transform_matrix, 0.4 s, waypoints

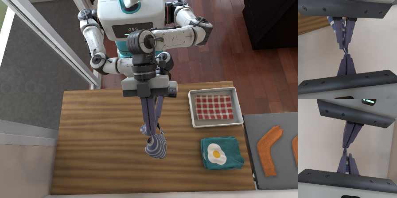R 654 76 1344, 97 -25 5, -24 -96 -17, 9. L 675 75 1392, 82 3 -57, 6 99 14, 2. Base. Camera 735 101 1899, -30 -5 -95, 4 100 -7
right matrix: -0.089 -0.236 0.968 0.654 -0.156 -0.956 -0.248 0.076 0.984 -0.173 0.049 1.344; gripper: 0.009
left matrix: -0.573 0.058 0.818 0.675 0.146 0.989 0.033 0.075 -0.807 0.138 -0.575 1.392; gripper: 0.002
base: 0.000 0.000 0.000

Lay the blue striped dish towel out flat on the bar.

right matrix: -0.089 -0.236 0.968 0.654 -0.156 -0.956 -0.247 0.076 0.984 -0.173 0.049 1.345; gripper: 0.008
left matrix: -0.572 0.058 0.818 0.675 0.147 0.989 0.033 0.075 -0.807 0.139 -0.574 1.392; gripper: 0.003
